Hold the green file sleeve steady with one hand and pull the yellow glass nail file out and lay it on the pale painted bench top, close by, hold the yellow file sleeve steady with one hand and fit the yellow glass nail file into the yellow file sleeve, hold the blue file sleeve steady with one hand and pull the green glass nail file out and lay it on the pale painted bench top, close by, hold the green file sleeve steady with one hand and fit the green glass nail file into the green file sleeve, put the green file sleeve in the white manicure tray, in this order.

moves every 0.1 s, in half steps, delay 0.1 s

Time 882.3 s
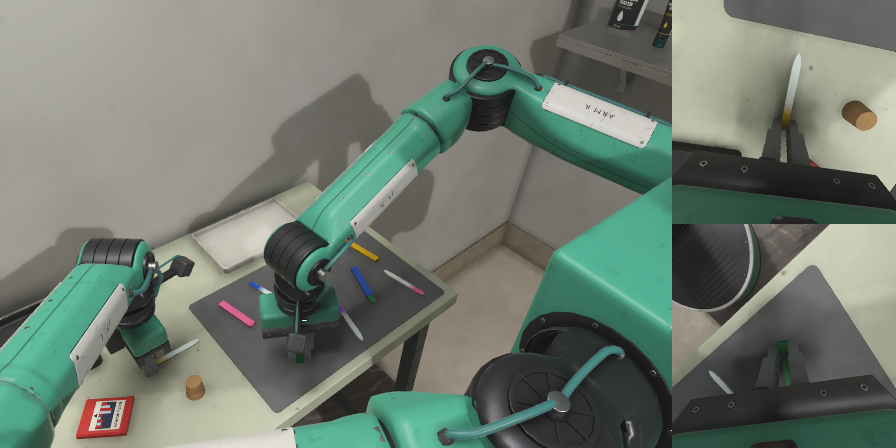C539 R495666374500600500402500481012e561576430 L439667367500600500566500424008e446587278

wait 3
R503498501500500500515 L502498499500500500519
hold
hold
L503498501
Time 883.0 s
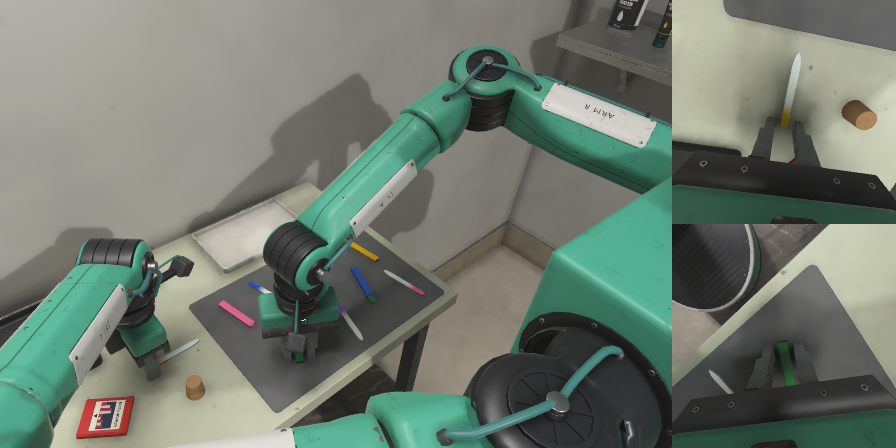C539 R495666375500600500402500481027e561576430 L439667367500600500566500424027e446587277

hold
R503480501501502502500 L503492501
R505454506501508502500 L503484501
R509446522500522500500 L504474498
R513460540501540497500 L504470498
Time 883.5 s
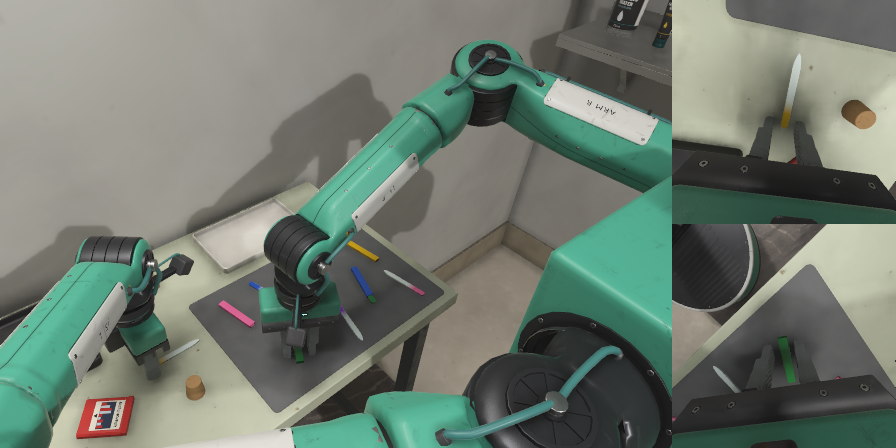C539 R496662375500600500401500483027e562573431 L439666367500600500566500424027e446587277

R517478549501550497500 L503472501
R518488556502556499500 L504474503
R518492556502556499500 L504484505
R518494556501556497500 L505496506500498500500
